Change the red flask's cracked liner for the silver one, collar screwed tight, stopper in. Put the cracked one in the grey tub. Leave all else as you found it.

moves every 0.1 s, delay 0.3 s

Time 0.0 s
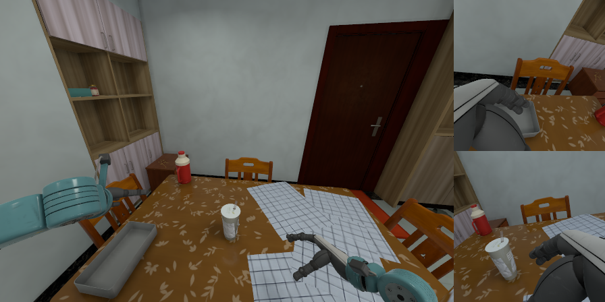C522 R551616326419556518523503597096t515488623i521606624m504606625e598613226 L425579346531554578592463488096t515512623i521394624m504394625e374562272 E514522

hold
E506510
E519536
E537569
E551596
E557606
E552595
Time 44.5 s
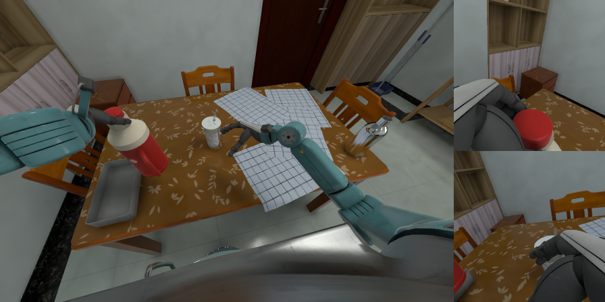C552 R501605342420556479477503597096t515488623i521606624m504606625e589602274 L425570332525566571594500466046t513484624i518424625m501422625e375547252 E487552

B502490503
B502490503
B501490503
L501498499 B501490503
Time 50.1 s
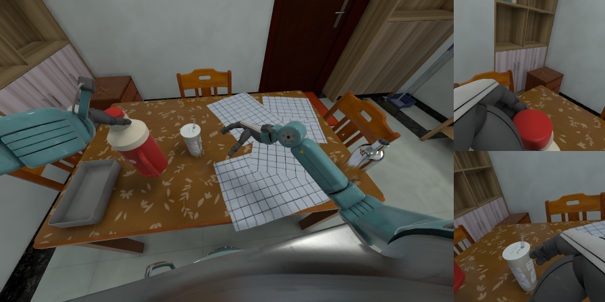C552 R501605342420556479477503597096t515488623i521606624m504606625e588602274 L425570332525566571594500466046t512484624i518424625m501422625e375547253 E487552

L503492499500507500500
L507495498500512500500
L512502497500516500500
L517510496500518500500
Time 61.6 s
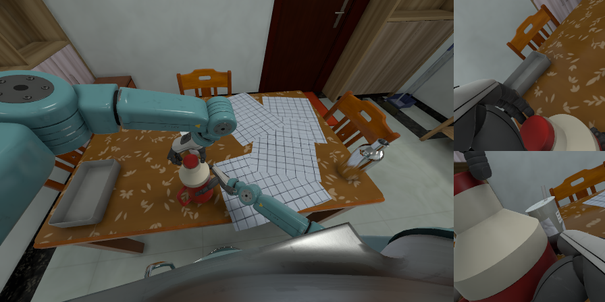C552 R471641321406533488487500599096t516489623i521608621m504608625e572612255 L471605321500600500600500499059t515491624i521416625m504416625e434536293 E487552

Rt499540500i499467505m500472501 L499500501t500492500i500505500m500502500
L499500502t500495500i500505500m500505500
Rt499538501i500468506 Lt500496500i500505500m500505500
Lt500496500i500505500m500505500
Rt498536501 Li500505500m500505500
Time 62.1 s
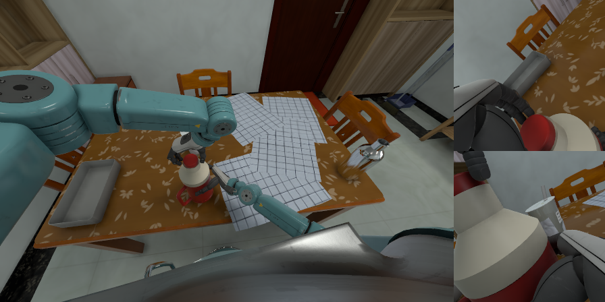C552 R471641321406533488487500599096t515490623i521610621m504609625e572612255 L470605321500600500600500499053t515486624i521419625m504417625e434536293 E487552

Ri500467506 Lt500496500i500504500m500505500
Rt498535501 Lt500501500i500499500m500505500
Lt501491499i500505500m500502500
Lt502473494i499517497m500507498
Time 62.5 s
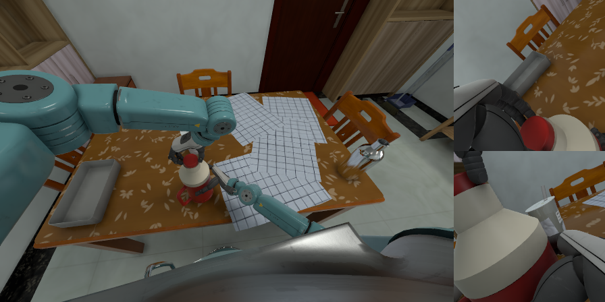C552 R471641321406533488487500599096t515490623i521610621m504609625e572612255 L470605321500600500600500499045t515484625i521423625m504423625e434536293 E487552

Lt504457485i499527493m500513496
Lt504455483i499529491m501515495
R500501500 Lt505455481i499532489m501518494
R500502500t499533501
R500504500 L500499500
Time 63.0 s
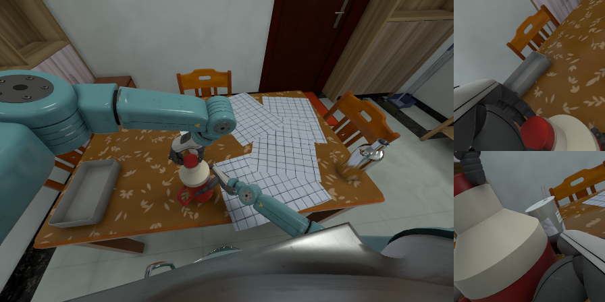C552 R471641321406533488487500599096t515490623i521610621m504609625e572612255 L470605321500600500600500499041t515480624i521425625m503425625e434536293 E487552

R500505500t498533501i499466505m500471501 L500497499t505456482
R501506499 L500495500
R500507499 L500493500
L500492500
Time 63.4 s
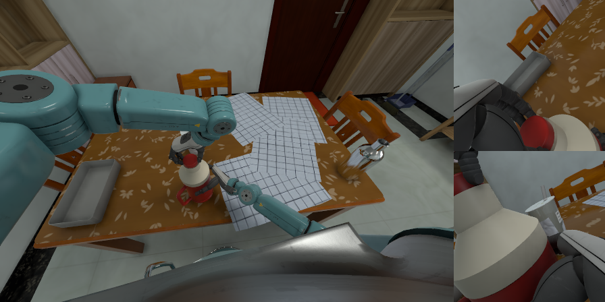C552 R471641321406533488487499599096t516490623i522610621m505609625e573612257 L470605321500600500600500499040t515480624i522425625m504425625e434536293 E487552

R501505499 L500491500e498491499
R500502499 L500490501e499489499
R500499499 L500491501e499491499
R500498499 L500491500499500500500
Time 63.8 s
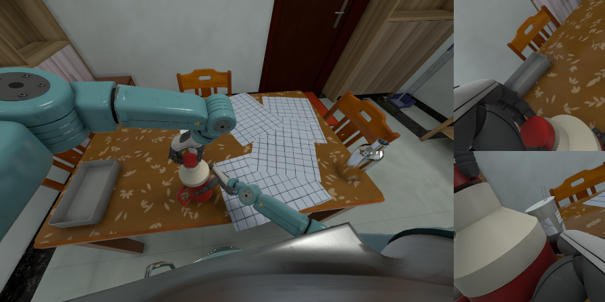C552 R471641321406533488487499599096t518490623i523610621m505609625e573612257 L470603321500600500600500499040t515480624i522425625m504425625e434534293 E487552

hold
hold
hold
Rt496532501i499466505m500470501
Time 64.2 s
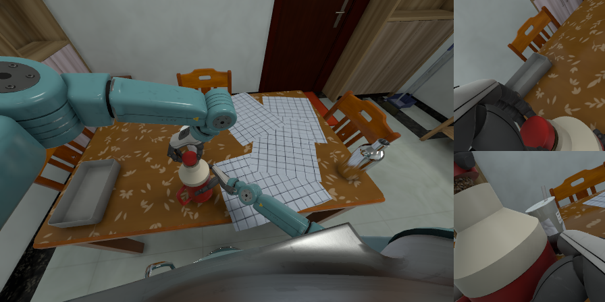C552 R471640321406533488487499599096t517490623i522610621m505609625e572613255 L470600321500600500600500498040t515480624i522425625m504425625e434532293 E487552

L500498500t505458484i498530491m501516495
L500490500t504463487i498526493m501515496e500491499
L499481499t503466489i498524494m501513496e499484498
L494477494500502500500t503469490i499522494e494474496
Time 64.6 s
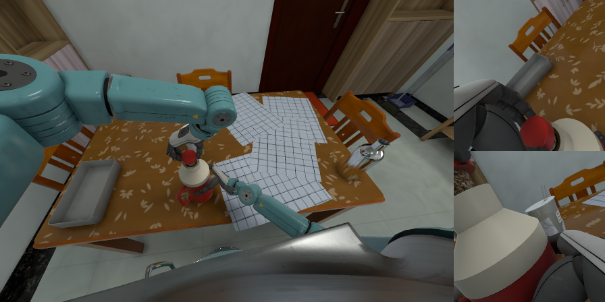C552 R471640321406533488487500599096t515490623i521610621m504609625e572612255 L470599321500600500600500499040t515480624i522425625m504425625e434531293 E487552

L487480487500503500500t503470491m501512496e488468492
L478493480500503500500t503472492i499521495e478476491
L471508473500503500500i499520495m500511497e472491492
L467520470500504500500t502473492i499519495e467501492
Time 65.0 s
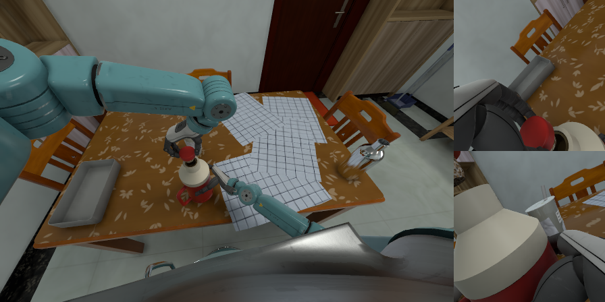C552 R471641321406533488487500599096t514490623i521610621m504609625e572612255 L469592320500600500600500497041t515480624i521425625m504425625e431521291 E487552

Rt498533501i500465505 L466525470499505500500t502473493i499519496e467507492
L465528471499505500500e469512492
R500500500 L463530474500504500500i499518496m501510497e469513490
L461533479500504500500e470513490
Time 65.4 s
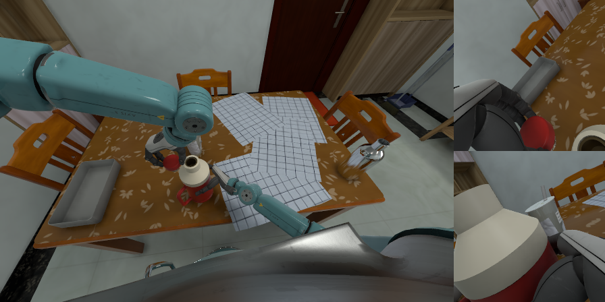C552 R471640321406533488487500599096t514490623i521610621m504609625e572613255 L457596309500600500600500491041t515481624i522425625m504425625e418520287 E487552

L460534484499505500500e467519486
L460535491499505500500t502474494e468521485
L460536498500505500500e469521483
L460536506500505500500e470528480
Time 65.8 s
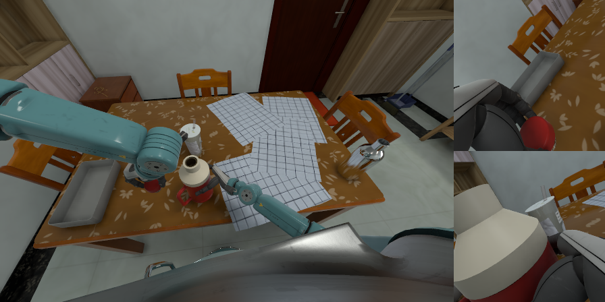C552 R471640321406533488487500599096t515490623i522610621m505609625e572612255 L441609299500600500599500485041t515481624i522425625m504426625e404526282 E487552

L461535512500505500500e468535475
Rt499533501i499464505 L461535517501505501500e474536476
L463534522501505501500e482531480
L466535525501505500500e490526486
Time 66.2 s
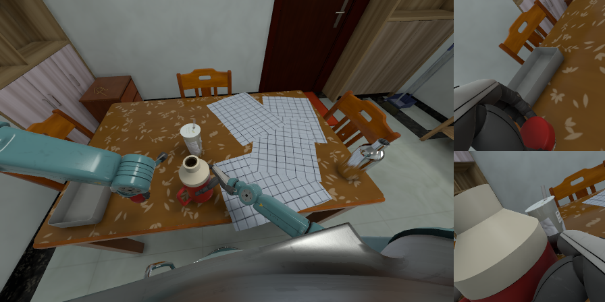C552 R471640321406533488487500599096t515490623i522610621m505609625e572612255 L424625299501600499597499477041t515482625i522426625m504426625e391538274 E487552

L468536524501504500500e498521494
L473536520501503500500e503517500
L480535516501503500500
L489531510
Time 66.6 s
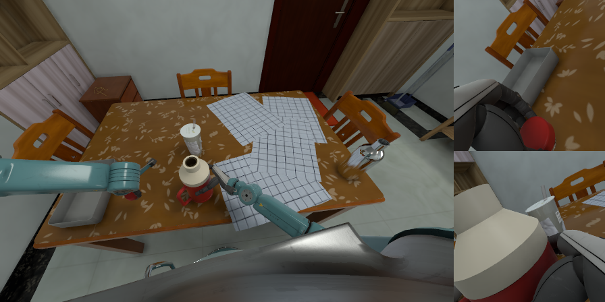C552 R471640321406533488487500599096t515490623i521610621m505609625e572612255 L409640308500600499595500470041t515482625i522426625m504426625e385549267 E487552

L495527505
L499522502
L500521501t502479495i499513497m500507498
L500514500t501493499i499504499m500502499
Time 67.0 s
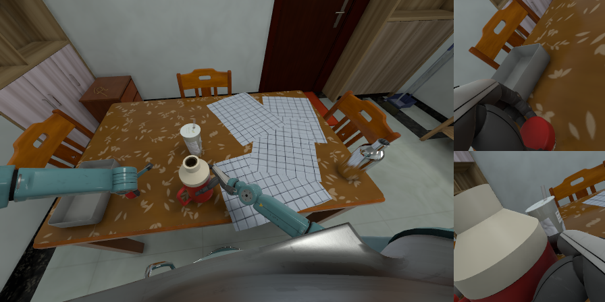C552 R471640321406533488487500599096t515490623i521610621m505609625e572612255 L401654313500600499594500467041t515482625i522426625m504426625e388556269 E487552

L500506500t500501500i500499500m500499500
Lt500501500i500499500m500499500
Lt500501500i500498500m500498500
Lt500502500i500498500m500498500
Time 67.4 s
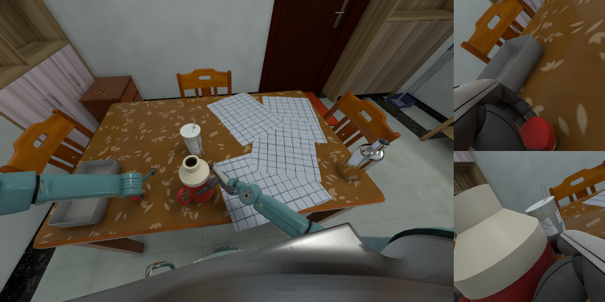C552 R471640321406533488487500599096t515490623i521610621m505609625e572612255 L401661313500600500594500467042t515483624i522425625m504425625e390560269 E487552

Lt500506500i500495500m500494500
Rt500534501i499463505 Lt500507500i500493500m500493500
Lt500504500i500495500m500495500
Lt500501500i499498500
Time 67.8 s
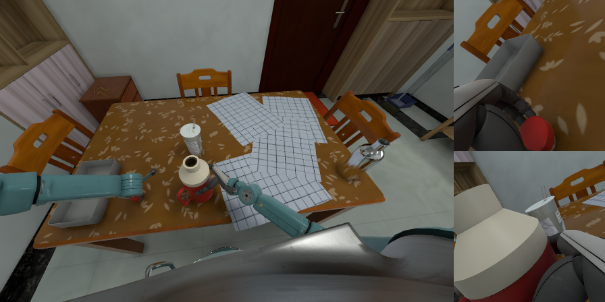C552 R471640321406533488487500599096t515490623i521610621m505609625e572612255 L401661313500600500594500467049t515486625i522422625m504422625e391560269 E487552

L500497500t500502500i499497500m500497500
L500487500500497500500
L502476501500493500500
L507463502500489500500
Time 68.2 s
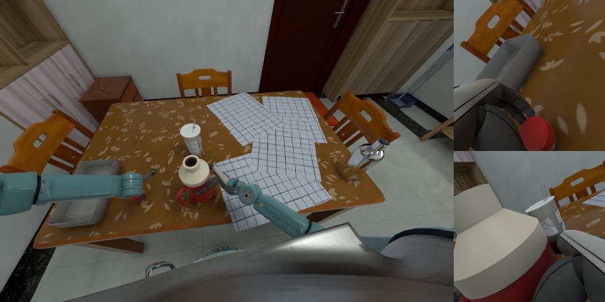C552 R471640321406533488487500599096t515490623i521610621m504609625e572612255 L401661313500600500595500467059t515490625i521417625m504417625e390560269 E487552

L515455505500486500500
L524453508499485500500
L531456510499485500500
L536458511500485500500
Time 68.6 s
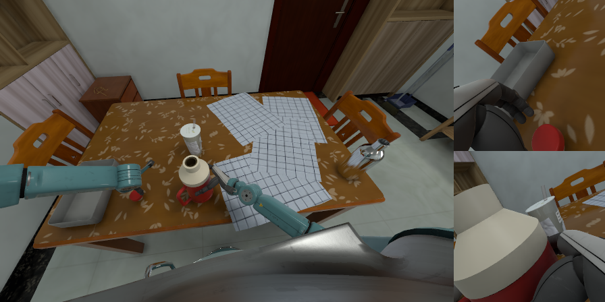C552 R471640321406533488487500599096t515490623i521610621m504609625e572612255 L404646314500600501598500482062t515492625i521414625m504415625e389553270 E487552

L538459511500484500500e523483521
L538460510499484500500
L539461509499485500500
L539461508500486499500e531476520
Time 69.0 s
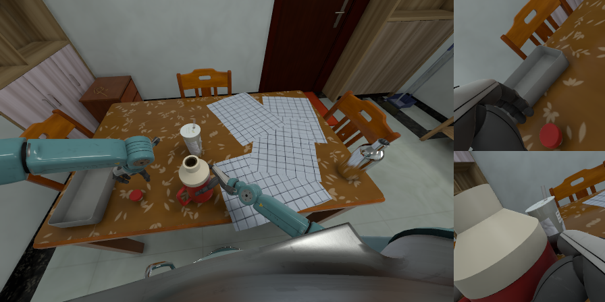C552 R471640321406533488487500599096t515490623i521610621m504609625e572612255 L418628319500600501600500504062t515492625i521414625m504415625e396546278 E487552

L539461506500486500500e536464519
L540460504500485500500e538463516
L541461502499485500500e536473512
L540462500499485500500e532479508
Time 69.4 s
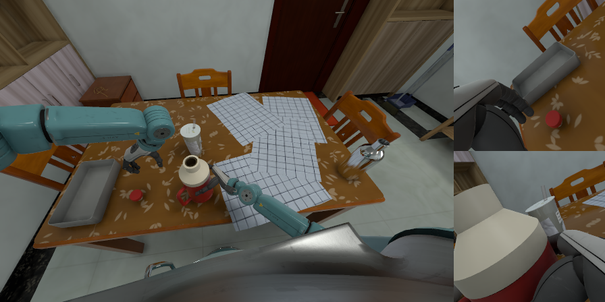C552 R471640321406533488487500599096t515490623i521610621m504609625e572612255 L435611322500600500597500525062t515492625i521414625m504415625e409536286 E487552

L540463499500485500500e534478507
L540467498500485500500e532486505
L539474497500484499500
L534487497500483499500e525509506
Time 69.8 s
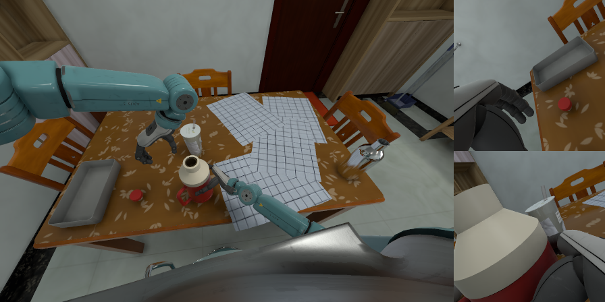C552 R471640321406533488487500599096t515490623i521610621m504609625e572612255 L452595322500600500589500546062t515492625i521414625m504415625e424525290 E487552

L528502498500482500500e522518506
L520519499499482500500e516527505
L513527500500484500500e510532504
L506527500500488500500
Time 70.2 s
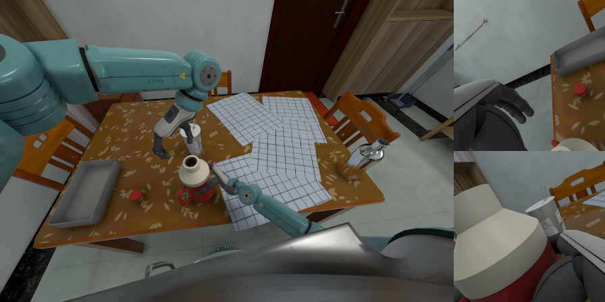C552 R471640321406533488487500599096t515490623i521610621m504609625e572612255 L467589321500600500574500567062t515492625i521414625m504415625e435527292 E487552

L501521499500492499500
L500511500
L500503500501499500500
hold
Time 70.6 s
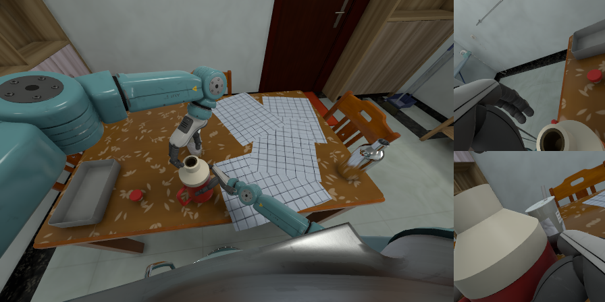C552 R471640321406533488487500599096t515490623i521610621m504609625e572612255 L470599321500600500561500579062t515492625i521414625m504415625e438538293 E487552

hold
L499506500
L499513501e500515500
L499518501499500500500
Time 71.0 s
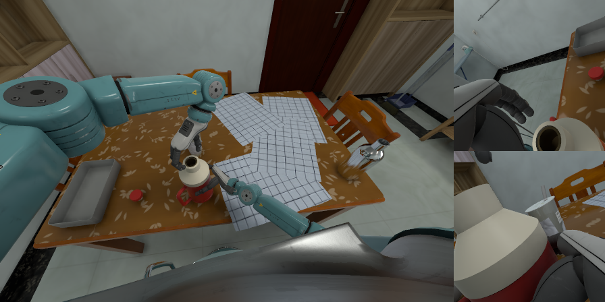C552 R471640321406533488487500599096t515490623i521610621m504609625e572612255 L470600321500600500560500580062t515492625i521414625m504415625e438538293 E487552

L499520501t500497500i500503500m500503500
L500518500t500495500i500505500m500505500
L500514500
L500508500t500496500i500505500m500505500
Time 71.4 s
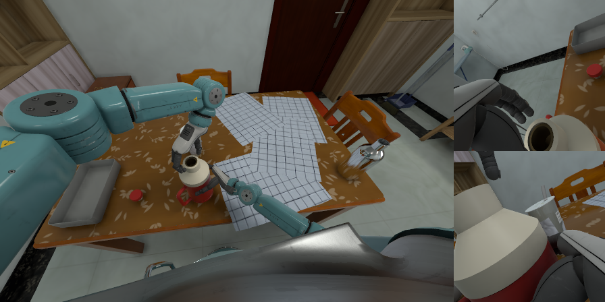C552 R471640321406533488487500599096t515490623i521610621m504609625e572612255 L470607321500600499560500580062t515492625i521415625m504415625e439544293 E487552

Lt500496500i500505500m500505500
Lt500501500i500505500m500505500
Lt500500499i500501500m501500500
Lt501480497i500512498m501505499
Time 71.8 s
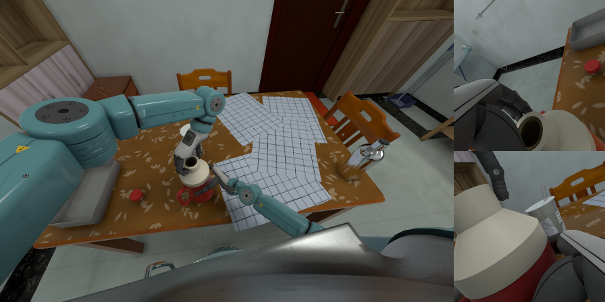C552 R471640321406533488487500599096t515490623i521610621m504609625e572612255 L470611321500600500560500580051t515488625i521421625m504421625e439546293 E487552

L500500500500498500500t503460489i499524494m501511497
L500500500500494500500t505448481i499533490m500517495
L500499500500489500500t505450481m500517495
L500499500500485500500t506449479i499536488m500520494
L500499500500479500500t509449479i499535488
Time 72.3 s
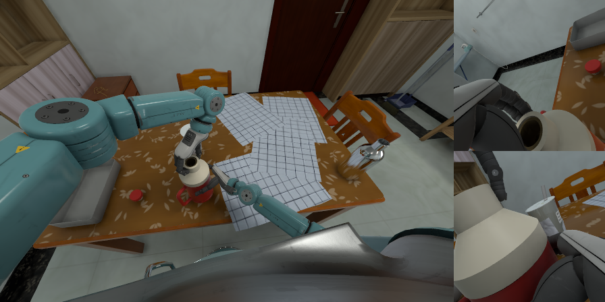C552 R471640320406533488487500599096t515490623i521609621m505609625e572612255 L470611321500600500557500582047t514485624i521422625m504422625e439546293 E487552

L501500500500472500500m500521494
L501500499500469499500
L501500499500470499500t519449478i497531489
L502500500500471499500t513472495i498515497m499511498
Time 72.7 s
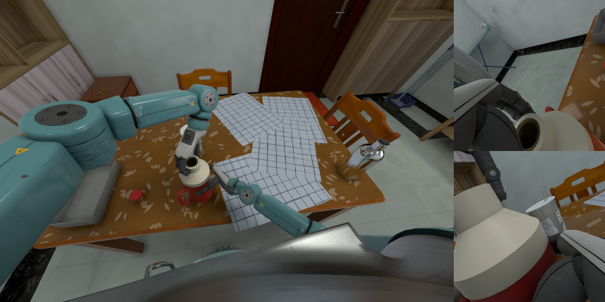C552 R471640321406533487486500599096t514490623i522609621m505609625e573612256 L470610321500600500531500595045t504484623i523426625m505422625e437548293 E487552

L502500501501472500500t502500500i500499500m500501500
L501500501501478500500t502501500i500498500m500499500
Lt502502500i499498500m500499500
L501501500500498499500t502502500i499498500m500499500
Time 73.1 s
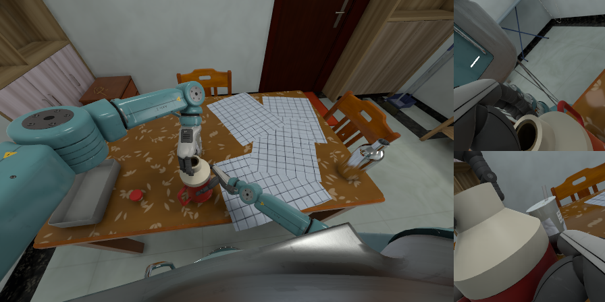C552 R471640321406533487486500599096t515490623i521610621m505609625e574612257 L470610321500600499492501600046t502484623i524426625m505421626e431549292 E487552

L501500500500502499500t501502500i499498500m500498500
L501500500500503500500t505508500i499493500m499494500
L500500501501503500500t507504501i498493500m499496500
L500500500501507500500t508501501i498494500m499499500
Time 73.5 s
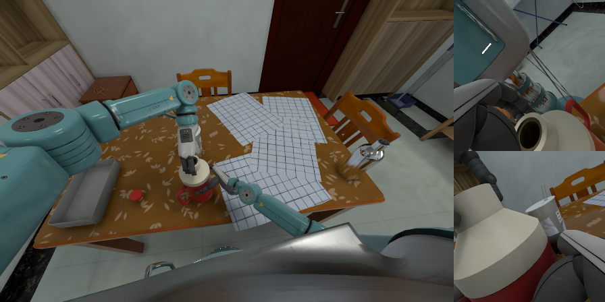C552 R471640321406533488487500599096t516490623i521609621m504609625e572612256 L470610321501600499484501599052t504487623i524421625m505419626e429550292 E487552

L500500500500513500500t506498501i498500500m500502500
L500500500500523500500t504497501i499503500m500503500
L500500500500534500500
L500500500500542500500
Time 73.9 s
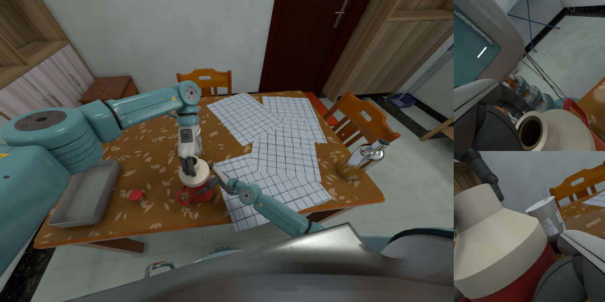C552 R471640321406533488487500599096t515490623i521609621m504609625e572612255 L470610321501600500495500600060t512491624i521415625m504416626e432549292 E487552

L500500500500544501500
L500500500500544501500t501500500
L500500500500544500500e500496500
L500500500500540500500t501496500i500505500m500505500
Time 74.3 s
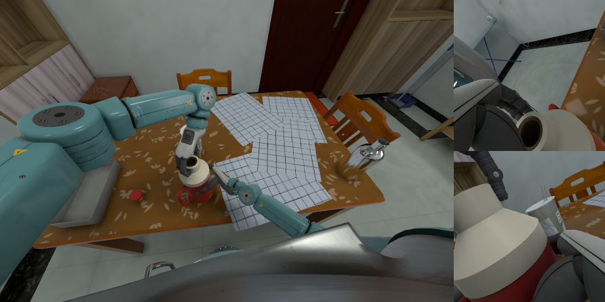C552 R471640321406533488487500599096t516490623i521609621m504609625e572612255 L470610321500600500549500587056t514489625i521418625m504418626e438547293 E487552

L500500500500533500500e494498500
L500500500500518500500t500496500i500505500m500506500
L500500500500499500500t500491499i500505500m500503499
L500500500500479500500t501471494i500518497m500508498
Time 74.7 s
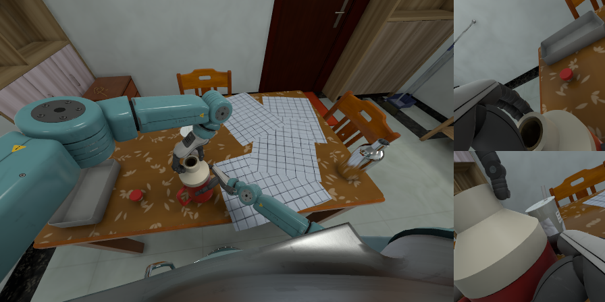C552 R471640321406533488487500599096t516490623i521609621m504609625e572612255 L470610321500600500589500546052t515487625i521421625m504421626e438545293 E487552

L501500500500463500500t504454484i499529492m500515495
L500499500500455500500t506454483i499530491m500516495
L500499499500453500500t510458486i498529492m500518495
L500499499500452500500t509465490i498525494m500514496
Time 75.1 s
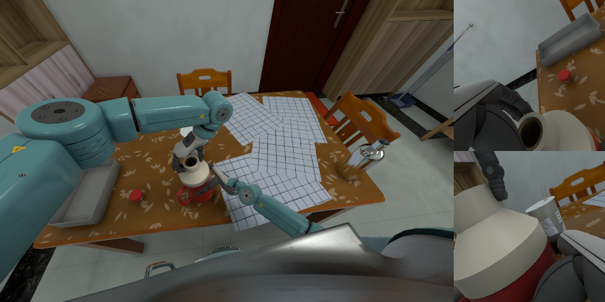C552 R471640320407533488487500599096t515490623i521609621m505609625e572612255 L470610321500600500576500565047t510484624i523422625m504421625e439547293 E487552

L500499500500452499500t508472494i497520496m500512498
L500499500500457499500t503485498i499510499m500505499e479499498
L500500500500465500500t498499500i501500500m501500500
L500500500500481500500t497500500i501499500m501499500
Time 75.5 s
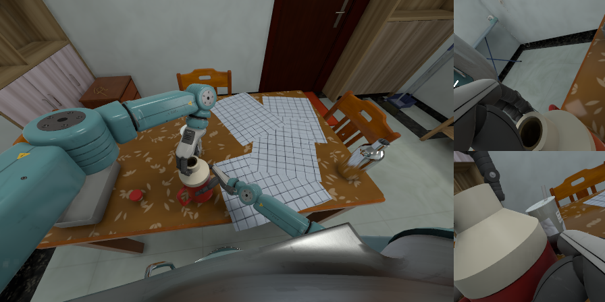C552 R471640321406533488487500599096t515490623i521609621m504609625e572612255 L470610321500600500517500599047t514484624i522422625m504422625e435551292 E487552

L500500500500501500500t498500500i500499500m500498500
L501500500500521500500t500501500i500498500m500498500
L501500500500536500500t500502499i500498500m500497500
L500500500500545500500t501505499i499495500m500495500e521489503
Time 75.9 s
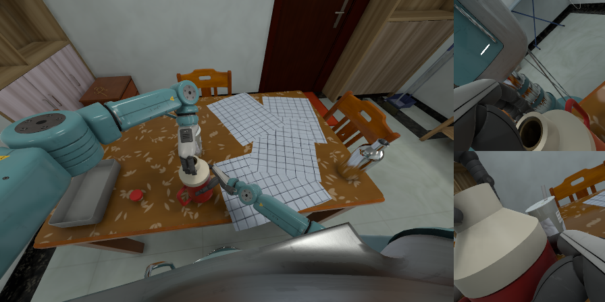C552 R471641321406533488487500599096t515490623i521609621m504609625e572612256 L470610321501600500488500599051t511486625i523420626m504420626e430551292 E487552

L499500500500547500500t503504500i499497500m500497500
L499500500500548501500t503501500i499499500m500499500
L500500500500548500500i499502500m500502500e501494500
L501499500500543500500t501494500i499504500m500505500
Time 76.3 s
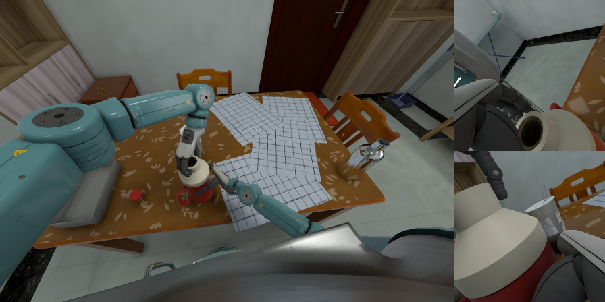C552 R471640321406533488487500599096t515490623i521609621m504609625e572612255 L470610321501600499546500589059t512490624i522416626m504416626e438547293 E487552

L500500500500534500500i499505500m500505500e494499500
L500500500500522500500t501495501i500505500m500506500
L500500500500510500500t501500500i500505499
Lt501482497i500511498m500506498
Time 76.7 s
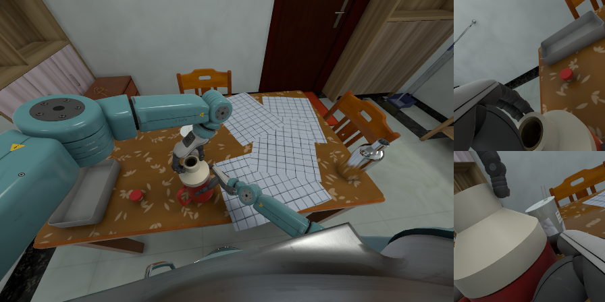C552 R471640321406533488487500599096t515490623i521609621m504609625e572612255 L470610321500600499589500546052t515487624i521419626m504420626e438545293 E487552

Lt502462489i499522495m500512496
Lt503451482i499529492m501515495
L500500500500498500500t502458487i499526494m501514496
L500500499500492500500t501462489i499525494m501515496
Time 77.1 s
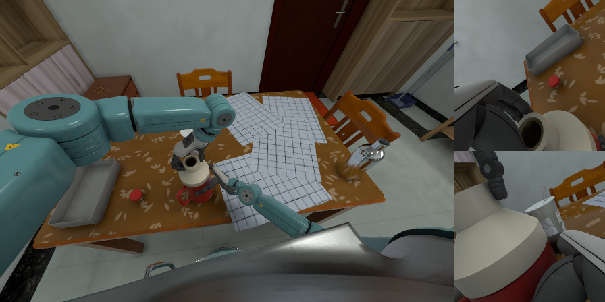C552 R471640320406533488487500599096t515490623i521609621m504609625e572613255 L470610321500600499593500537047t516485624i521422625m504422625e437544293 E487552

L500500499500483500500t501468492i499521496m500512497
L500500500500470500500t501475495i499515498m500510498
L500500500500459500500t502482497i499510499m500507499
L500500499500454500500t502487498i499507499m500506499
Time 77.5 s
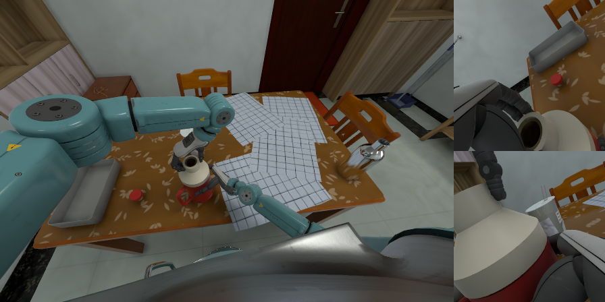C552 R471640320406533488487500599096t515490623i521609621m505609625e572612255 L470610321500600500587500548047t514484624i522423625m504422625e438545293 E487552

L500500499500453500500t502490499i499505499m500505499
L501500500500452500500t501491499i499504499m500504499
L500500500500454500500t501492499e482502498
L500500500500461500500t500497500i500502500m500502500
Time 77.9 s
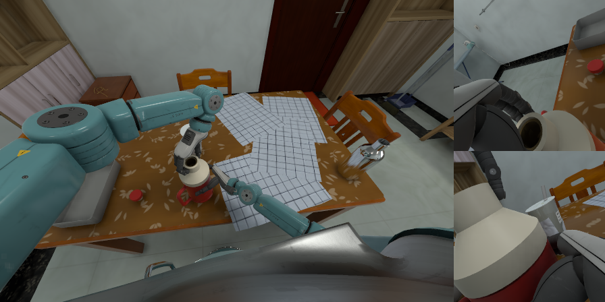C552 R471640321406533488487500599096t515490623i521609621m504609625e572612255 L470610321500600500542500591048t514485624i522422625m504422626e438549293 E487552

L500500500500472500500t500501500i500500501m500499500
L501500500500491500500t500501500i500499500
L500500500500511500500t500502500i500498500m500498500
L501500500500529500500t500502500i500498500m500498500e518491503
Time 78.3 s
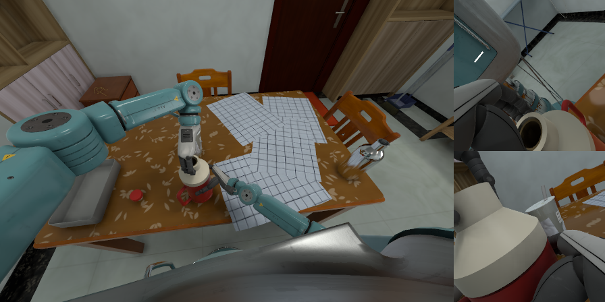C552 R471640321406533488487500599096t515490623i521609621m504609625e572612256 L470610321500600500487500599050t514486624i522421626m504421626e430551292 E487552

L500500500501541500500t500504500i500497500m500497500
L500500500500547500500t500503500i500498500
L500500500500548500500t500501500i499499500m500499500
L500500500500547500500t501499500
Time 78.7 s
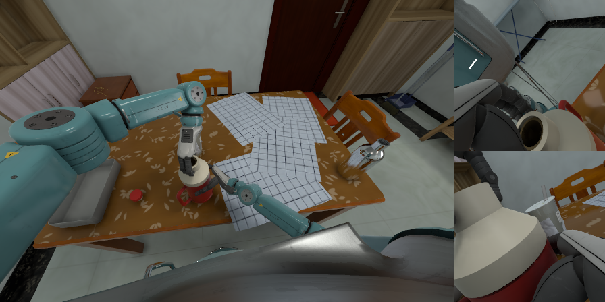C552 R471640320406533488487500599096t515490623i521609621m504609625e572612255 L470610321501600500521500598055t514489624i522418626m504418626e436548293 E487552

L500500500500546500500t501496500i499503500m500503500e499495500
L500500500500539500500t501494500i499505500m500506500
L500500500500528500500e495501500
L500500500500508500500t500499500i500501500m500501500
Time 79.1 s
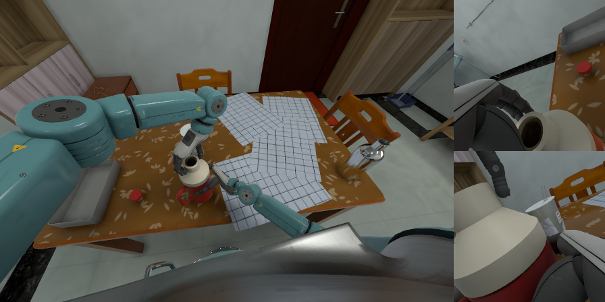C552 R471640321406533488487500599096t515490623i521609621m504609625e572612255 L470610321500600500579500561056t515489624i521418626m504418626e439545293 E487552

L500500500500489500500t500481497i500512498m500505498
L500500500500471500500t502462489i500524494m501512496
L500500500500458500500t505451482i499531491m501517495
L500499500500453500500t505457486i499528493m500515496
